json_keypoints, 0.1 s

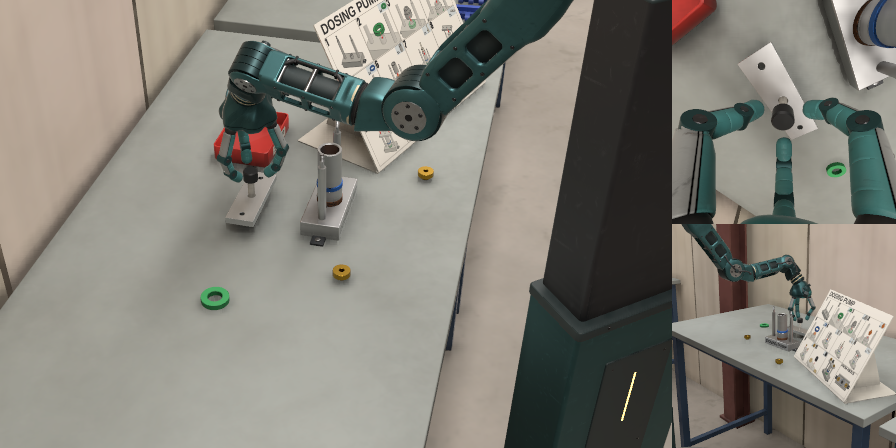R 489 297 99, 0 0 -100, -99 16 0, 46, tips 0 -32 152, 27 15 152, -27 15 152. Base. Camera -834 789 1075, 70 -35 -62, -44 -90 1
{"arm": {"points": [489.1, 296.4, 219.1, 521.2, 291.3, 99.0, 456.1, 301.8, 99.2], "thumb": [0.0, -31.9, 152.1], "index": [26.8, 15.4, 152.3], "middle": [-26.8, 15.4, 152.4]}, "base": [0.0, 0.0, 0.000]}

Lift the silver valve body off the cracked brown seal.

{"arm": {"points": [479.3, 275.0, 251.0, 517.9, 268.6, 130.8, 439.5, 281.3, 131.2], "thumb": [0.0, -38.1, 152.0], "index": [33.0, 19.2, 152.2], "middle": [-33.0, 19.3, 152.3]}}
